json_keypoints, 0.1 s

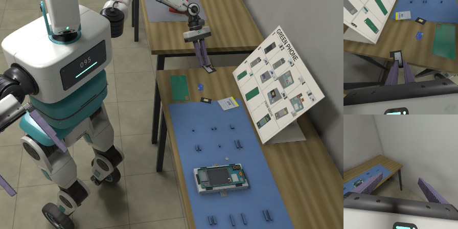R 387 -386 424, 87 -4 -49, -15 -97 -19, 128. L 290 625 13, 56 -26 -79, -43 -90 0, 17. Base. Camera 814 -580 1102, -32 57 -75, 82 57 9
{"right": {"points": [281.9, -381.8, 482.6, 397.6, -314.5, 438.4, 375.8, -458.1, 410.3]}, "left": {"points": [223.6, 656.9, 107.9, 282.4, 608.5, 13.3, 298.3, 642.1, 13.3]}, "base": [0.0, 0.0, 0.000]}

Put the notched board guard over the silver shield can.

{"left": {"points": [225.1, 655.2, 110.5, 284.2, 607.8, 15.8, 299.4, 639.8, 15.9]}, "base": [-0.1, 0.0, 0.000]}
